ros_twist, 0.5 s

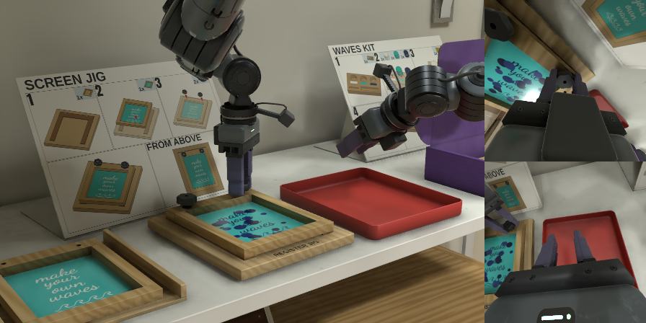R 459 -133 124, 78 13 -62, 17 -99 0, 34. L 538 66 56, 0 0 -100, 68 -73 0, 33. Base. Camera -548 622 450, 85 -44 -27, -46 -89 -1

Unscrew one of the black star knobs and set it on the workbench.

right_twist: {linear: {x: 0.000, y: 0.000, z: 0.000}, angular: {x: 0.00, y: 0.00, z: 0.00}}
right_gripper: {position: 0.034}
left_twist: {linear: {x: 0.000, y: 0.000, z: 0.000}, angular: {x: 0.00, y: 0.00, z: 0.26}}
left_gripper: {position: 0.048}
cmd_vel: {linear: {x: 0.000, y: 0.000}, angular: {z: 0.000}}
